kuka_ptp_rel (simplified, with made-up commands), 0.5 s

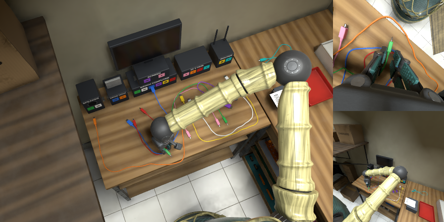R joints 115 24 61 123 -78 -64 -111, 550 27 50, -1 -1 -100, -35 94 0, 20. Torso joints 534. Camera 206 136 1320, 36 -13 -92, -36 -93 -1

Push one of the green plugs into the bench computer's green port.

PTP_REL {A1 -0.53, A2 0.59, A3 -2.47, A4 3.57, A5 -10.78, A6 4.01, A7 5.37}
